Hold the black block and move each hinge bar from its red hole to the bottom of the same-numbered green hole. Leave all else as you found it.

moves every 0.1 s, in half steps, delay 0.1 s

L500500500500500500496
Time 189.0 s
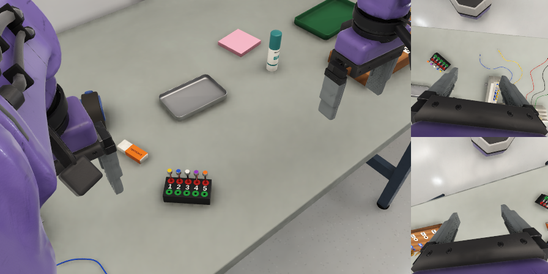C548 R555607366500600500415500447094e629537328 L459596312500600500415500448094e490515238

R491500495502496504500 L508500506498494496500
R476502491505490509494 L518504516497484490494
R461504485510482516500 L530506526495472483500
R451506482512478520496 L537510534493466479495
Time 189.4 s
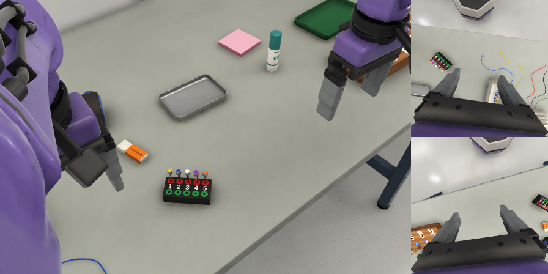C548 R553607365497600502417498444088e629537328 L461596314504600499418502443084e490516240

R448506479514476521500 L540510537492464478500
R445506480513476523497 L542512538493464477495
R446508478513476523500 L540514537493462477500
R446510478513476523496 L540516537493462477495
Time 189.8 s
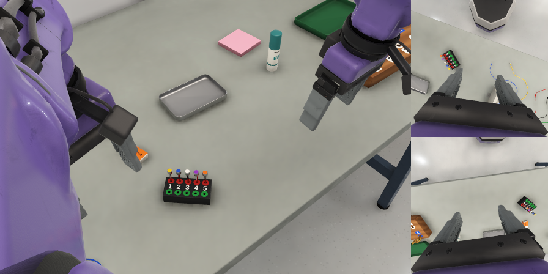C548 R542609361481598509428493431082e631539329 L469598321519598497436510424074e488523247

R448510479514476521500 L540518537493462477500
R448510479514476521497 L539520538495462478495
R448512479513476523500 L537522537495462478500
R449514478513474523497 L537522537493462477495
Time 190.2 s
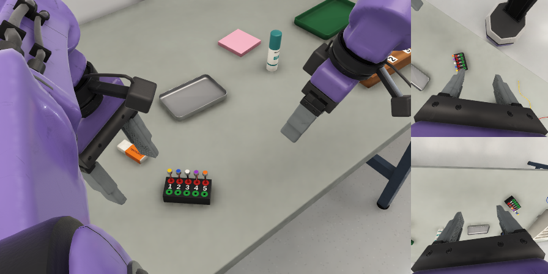C548 R534610358469594513439491422075e631541330 L475601327532595498455514412064e486527251

R449516478513476523500 L537522537493464477500
R449518478513476523497 L536526536493464477495
R450518479514476524500 L534528534495462478500
R450520479514474524497 L532530533495462478495
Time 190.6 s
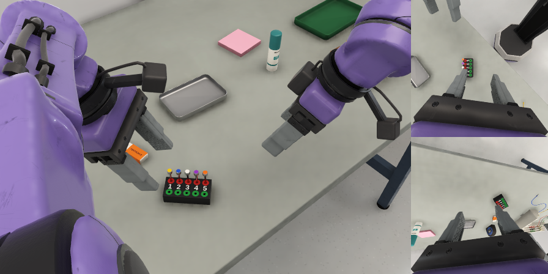C548 R525613354454588514453490413069e630544332 L481605334545589503478514403054e484533256

R453522479513476523500 L532530533495462478500
R452524480514476521500 L531532532493462477500
R455526480514476521500 L529536531493462477500
R456528481515476522500 L525536530493462477500
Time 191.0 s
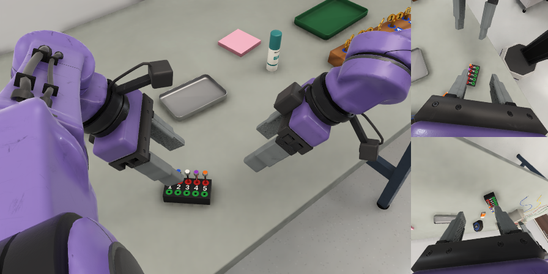C548 R515618350439578513470493405066e628550335 L488612340557582512507510401049e482539259

R459530481513476523500 L523538529495462478500
R459532481513476523500 L525538527495462478500
R465530483512478520500 L521536525493466479500
R470526486511480519500 L517532521494470482500
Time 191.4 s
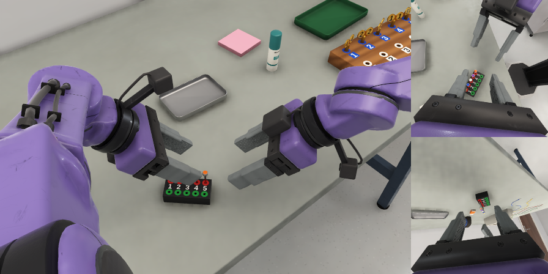C548 R508623346429570510483497401066e626554337 L492618345563575522528504404049e481542260

R482518491507486513500 L510522513497480488500
R491510495
hold
hold
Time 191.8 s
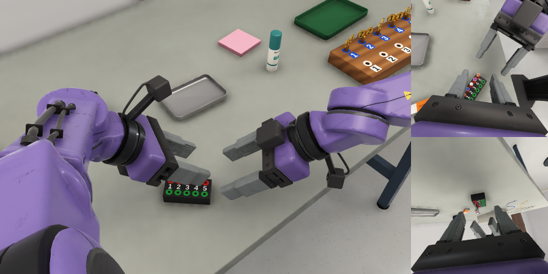C548 R505626345423564507491500400066e625558338 L493622347565571527539500408049e479544260

hold
R497504500500500500492
R482526501
R466550501500500500492
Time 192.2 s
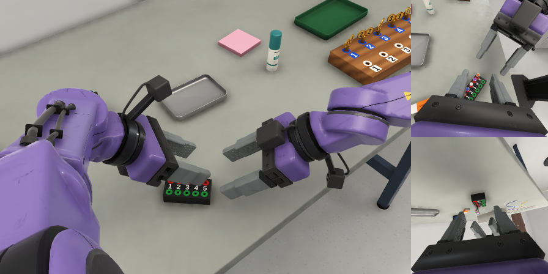C548 R505626345423564507491500400058e625558338 L493621347565571527539500408049e479544260

R458564502
R459558503
R472538503
R485520503
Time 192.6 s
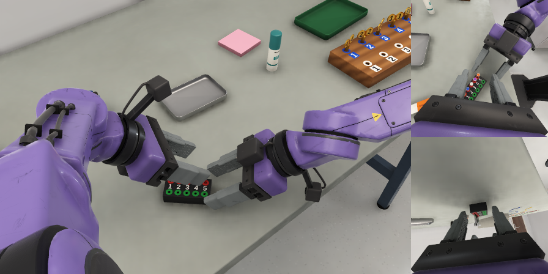C548 R498636345423564506492500400056e616564340 L493622347565571527539500408049e479544260

hold
hold
R500500500
R500500500500500500476
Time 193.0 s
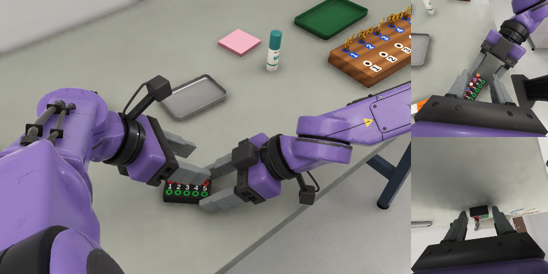C548 R497638346423564507491500400056e614566340 L493621347565571527539500408049e479544260

hold
hold
hold
hold
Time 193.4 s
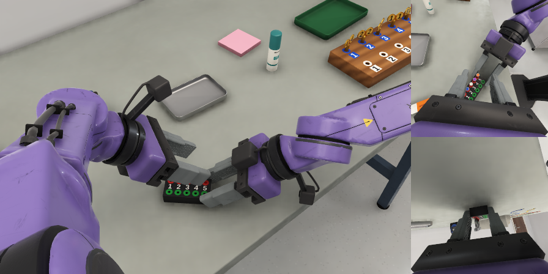C548 R497638346423564507491500400039e614566340 L493621347565571527539500408049e479544260

hold
R500500500500500500490 L511508506500500500476
L523518510500500500467
L532524515
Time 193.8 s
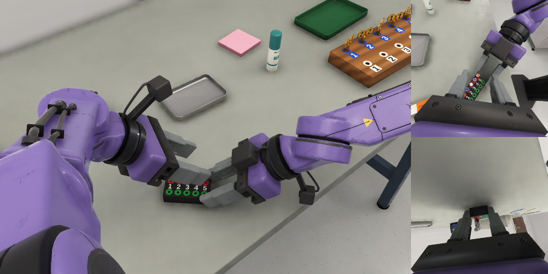C548 R497638346423564507491500400039e614566340 L494622347565571527539500408049e479544260

L527522514500498500500
L518522509
L508522503
L501518498
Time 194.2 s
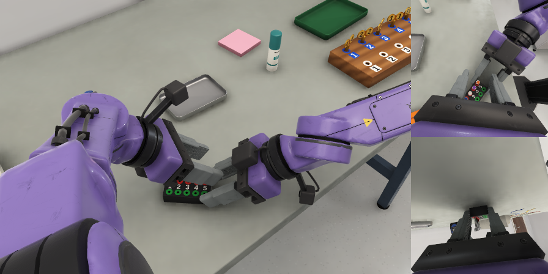C548 R497638346423564507491500400039e614566340 L499626350565571528539500408031e481547263

hold
L500504500
hold
L500500500500500500491
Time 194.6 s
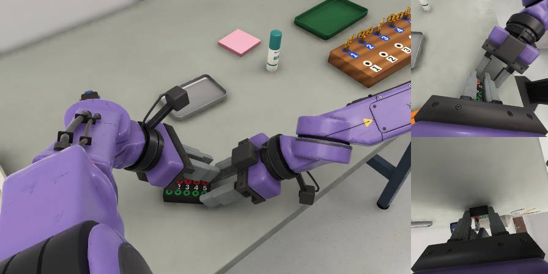C548 R497638346423564507491500400039e614566340 L499628350565571528539500408016e481548263

hold
hold
L500500500500500500497
hold
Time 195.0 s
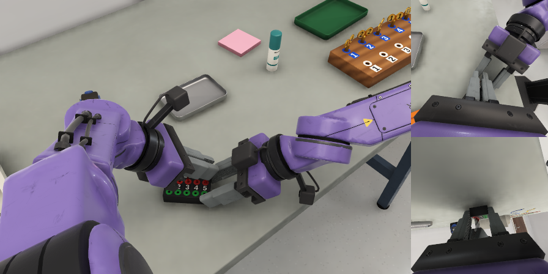C548 R497638346423564507491500400039e614566340 L499628350565571528539500408008e481548263

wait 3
L500484500
L500470500
L500462500
L499470494
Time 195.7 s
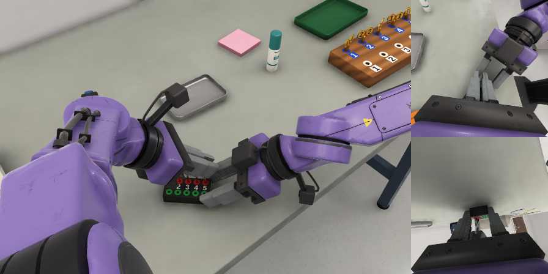C548 R497638346423564507491500400039e614566340 L499626350565571528539500408007e481547263

L497482478
L497494459e499464479
L497504462
L499508479
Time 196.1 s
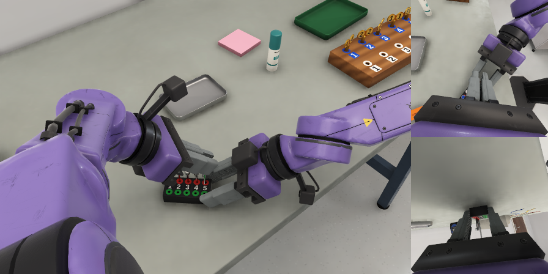C548 R497638346423564507491500400039e614566340 L498622346565571528539500408007e481542260

hold
L499504502
hold
hold
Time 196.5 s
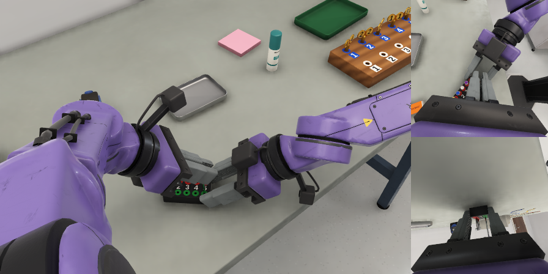C548 R497638346423564507491500400039e614566340 L498623344565571528539500408007e481541259

hold
L500502500
L500506500
L500512500
L500514500
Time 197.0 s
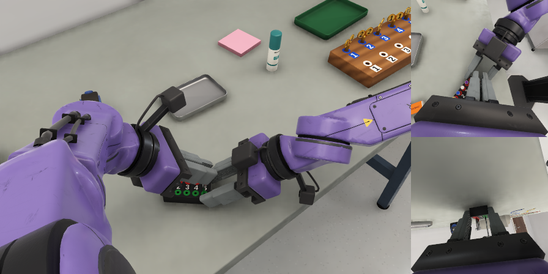C548 R497638346423564507491500400039e614566340 L498624344565571528539500408007e481541259

L501514498
L500514500
L500514500
L500514500
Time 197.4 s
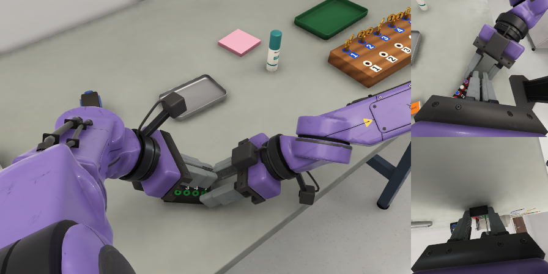C548 R497638346423564507491500400039e614566340 L498626344565571528539500408008e481543260

L500512500
hold
hold
L500502500500500500509
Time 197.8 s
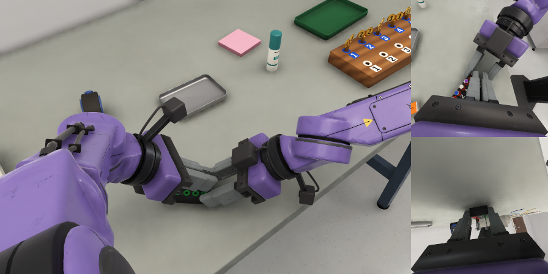C548 R497638346423564507491500400039e614566340 L498628344565571528539500408008e480544261

hold
hold
L500490500
L499478502
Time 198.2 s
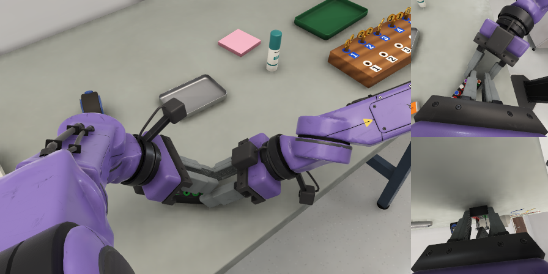C548 R497638346423564507491500400039e614566340 L498629344565571528539500408017e480544261

L492474517
L482484536
L479502540
L486518527
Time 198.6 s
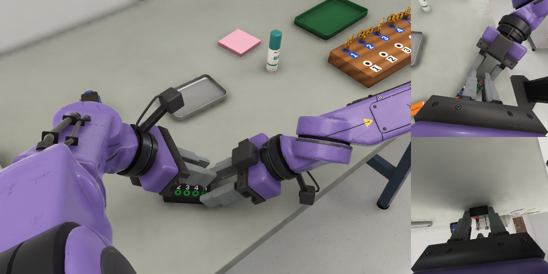C548 R497638346423564507491500400039e614566340 L497625347565571528539500408017e480545261

L494520511
L499514502
L500506500
hold
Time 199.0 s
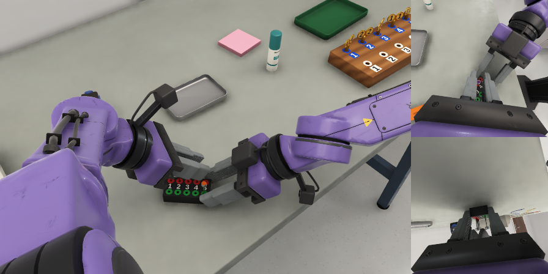C548 R497638346423564507491500400039e614566340 L495628350565571528539500408017e480550263

hold
L501500498500500500490
hold
hold
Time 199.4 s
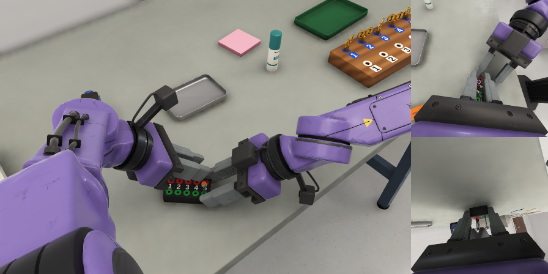C548 R497638346423564507491500400039e614566340 L495628350565571528539500408008e480550263

hold
L500500500500500500497
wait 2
L500484500
L500470500
L500462500
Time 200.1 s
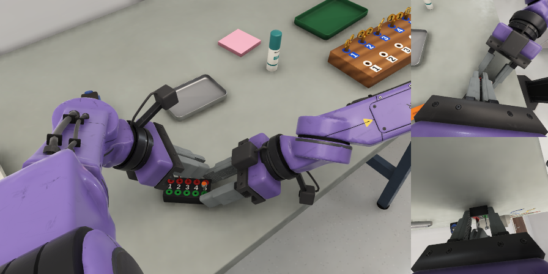C548 R497638346423564507491500400039e614566340 L495627350565571528539500408007e480550263

L498468496
L497482478
L497494459
L497504462
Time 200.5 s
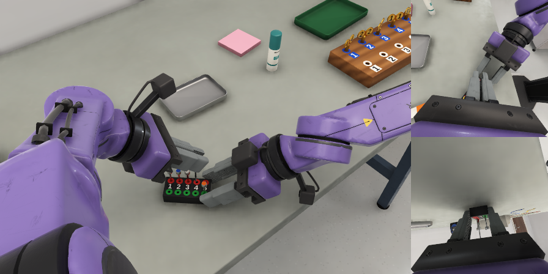C548 R497638346423564507491500400039e614566340 L495622348565571528539500408007e480546261

L499508479
hold
L500506500
hold
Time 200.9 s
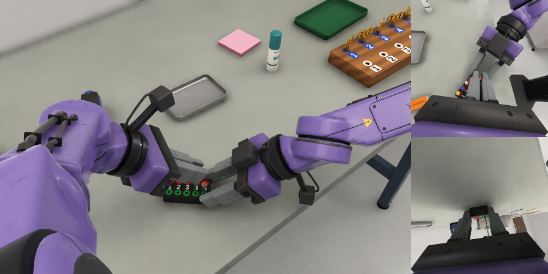C548 R497638346423564507491500400039e614566340 L495623344565571528539500408007e479542259

hold
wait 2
L500504500
L500508500
L500512500
